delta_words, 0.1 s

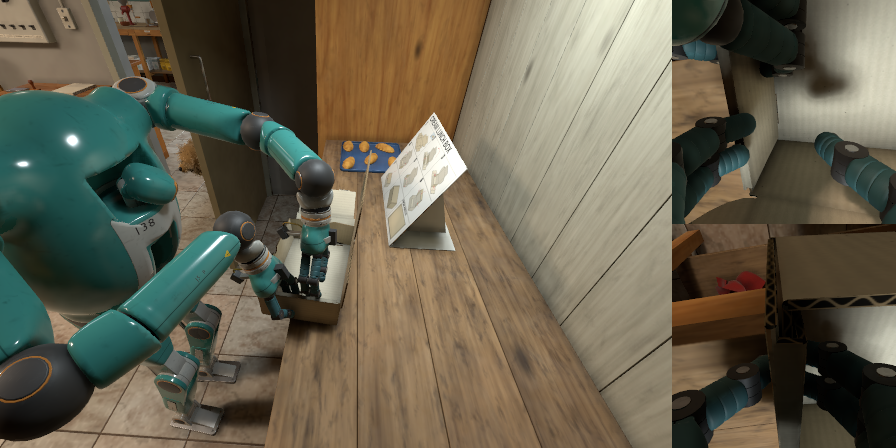R -90 563 404, 36 93 -1, 14 -4 99, 6, tips 0 -12 145, 12 11 146, -12 10 145. L -31 511 431, 1 96 -26, 27 25 93, 41, tips 0 30 145, 12 -27 147, -12 -31 145. Base. Camera 599, 1 62 78, 100 -2 0

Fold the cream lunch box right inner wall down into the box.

R right 1 tipaway 0 close 6t500506497i500499499m500493497 L down 16 away 2 tipaway 2 close 2t500500500i500497500m500507504 B500500500
